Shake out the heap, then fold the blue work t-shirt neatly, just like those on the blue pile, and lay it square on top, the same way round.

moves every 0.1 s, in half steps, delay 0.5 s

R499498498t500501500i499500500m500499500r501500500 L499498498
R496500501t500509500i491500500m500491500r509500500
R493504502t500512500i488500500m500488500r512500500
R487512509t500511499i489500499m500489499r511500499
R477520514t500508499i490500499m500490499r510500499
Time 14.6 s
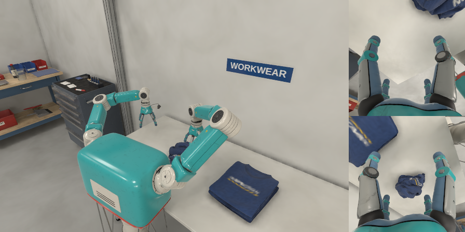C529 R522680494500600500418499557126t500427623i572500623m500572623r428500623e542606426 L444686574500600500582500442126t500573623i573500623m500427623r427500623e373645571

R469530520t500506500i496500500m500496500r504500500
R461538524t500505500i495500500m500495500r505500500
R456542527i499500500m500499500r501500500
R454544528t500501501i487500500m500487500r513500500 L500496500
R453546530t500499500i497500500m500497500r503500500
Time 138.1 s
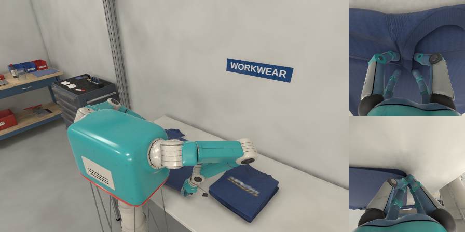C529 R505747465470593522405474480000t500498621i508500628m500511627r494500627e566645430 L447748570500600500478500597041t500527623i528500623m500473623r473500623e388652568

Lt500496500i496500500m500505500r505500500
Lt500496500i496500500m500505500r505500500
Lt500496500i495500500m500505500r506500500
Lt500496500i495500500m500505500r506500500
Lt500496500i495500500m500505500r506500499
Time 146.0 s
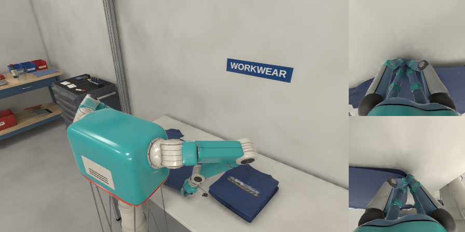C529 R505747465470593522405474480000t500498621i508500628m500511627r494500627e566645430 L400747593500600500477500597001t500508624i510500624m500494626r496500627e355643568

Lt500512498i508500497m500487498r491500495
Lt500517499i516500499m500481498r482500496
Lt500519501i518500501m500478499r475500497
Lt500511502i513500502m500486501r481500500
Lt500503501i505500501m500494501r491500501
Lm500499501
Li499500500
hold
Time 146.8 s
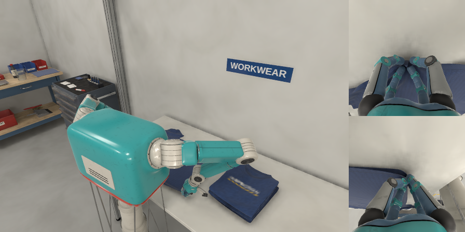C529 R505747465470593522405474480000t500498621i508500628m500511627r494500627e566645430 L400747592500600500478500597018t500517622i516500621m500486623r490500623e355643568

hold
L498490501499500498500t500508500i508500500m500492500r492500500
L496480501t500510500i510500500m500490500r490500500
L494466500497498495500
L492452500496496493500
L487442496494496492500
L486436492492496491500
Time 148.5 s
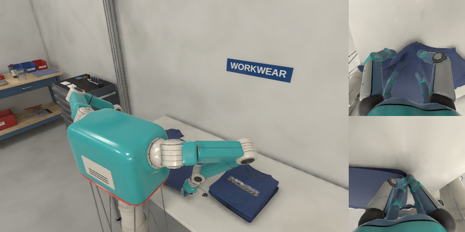C529 R505747465470593522405474480000t500498621i508500628m500511627r494500627e566645430 L395720585510599493471510595060t500537623i537500623m500463623r463500623e338627562

L494482458
L495488474
L498494487498500499500
L499496496
hold
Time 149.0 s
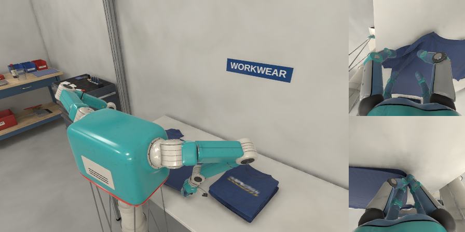C529 R505747465470593522405474480000t500498621i508500628m500511627r494500627e566645430 L391709568513599491468513594060t500537623i537500623m500463623r463500623e327618554

hold
L502502499t500495500i495500500m500506500r506500500
L505508497502504501500
L511516497504508501500t500495500i495500500m500506500r506500500
L516522494503510503500m500503499r503500499
L521532492503512503500t500493498i490500497m500510497r510500497e531520528
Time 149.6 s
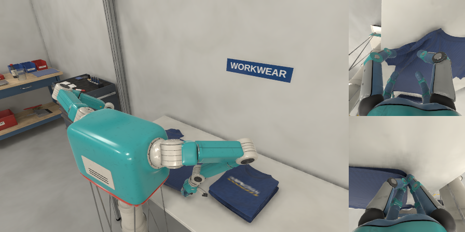C529 R505747465470593522405474480000t500498621i508500628m500511627r494500627e566645430 L391707563514598490467514593060t500537623i537500623m500463623r463500623e325616551

L525540493505516504500t500498499i497500499m500504499r504500499
L527542494507518504500t500495498i493500498m500508498r508500498
L523546492507518506500t500502501i503500501m500496501r496500501
L521546494507518506500
L519546493507518504500i504500502
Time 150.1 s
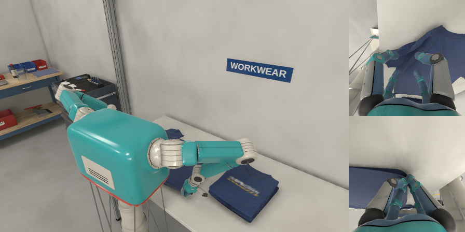C529 R505747465470593522405474480000t500498621i508500628m500511627r494500627e566645430 L394712562512599491473512596048t500531623i531500623m500470623r470500623e327619554

L516546494507518504500i502500501
L512546495507518504500
L510548495505514504500
L507548496503512503500e532532512
L505548497503510503500
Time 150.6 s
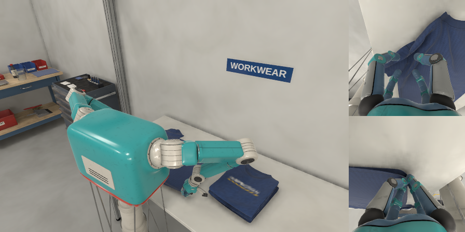C529 R505747465470593522405474480000t500498621i508500628m500511627r494500627e566645430 L400724561506600495489506599044t500529623i529500622m500472622r472500622e338627562

L504544499503510503500
L502540499501508502500
L501532498501506502500
L501520498
L501512498502502501500
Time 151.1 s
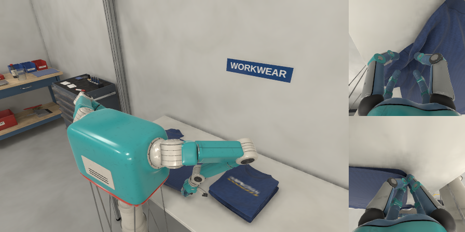C529 R505747465470593522405475480000t500498621i508500628m500511627r494500627e566645430 L403737560503600498502502600045t500529623i530500623m500470623r471500623e346637566

hold
hold
hold
hold
Lt500495500i495500500m500504500r504500500
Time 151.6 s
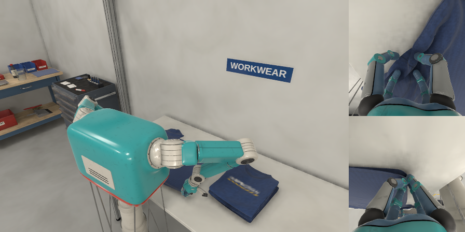C529 R505747465470593522405474480000t500498621i508500628m500511627r494500627e566645430 L404747560500600500508500600045t500529623i530500623m500470623r471500623e351645567

hold
Lt500495500i495500500
Lt500495500i495500500m500504500r504500500
Lt500495500i495500500m500504500r504500500
Lt500495500i495500500
Lt500495500i495500500m500504500r504500500
Lt500495500i495500500m500504501r504500501
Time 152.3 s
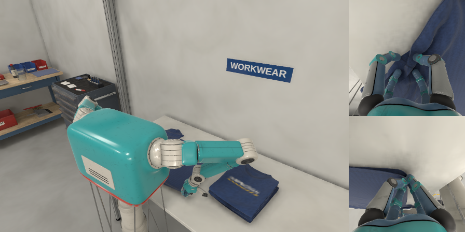C529 R505747465470593522405474480000t500498621i508500628m500511627r494500627e566645430 L404748560500600500509500600038t500525623i526500623m500473623r473500623e351645567

Lt500495500i495500500m500504501
Lt500495500i495500500m500505500r505500500
Lt500495500i494500500m500506500r506500500
Lt500495500i494500500m500506500r506500500
Lt500495500i494500500m500506500r506500500
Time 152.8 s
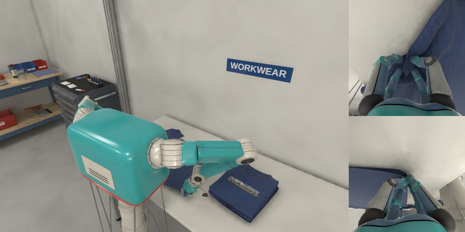C529 R505747465470593522405474480000t500498621i508500628m500511627r494500627e566645430 L404748560500600500509500600026t500518623i519500623m500478623r478500623e351645567

Lt500494500i494500500m500506500r506500500
Lt500494499i494500499m500506499r507500499
Lt500493499i493500499m500507499r507500499
Lt500497498i491500500m500507499r507500499
Li496500498m500507499r508500499
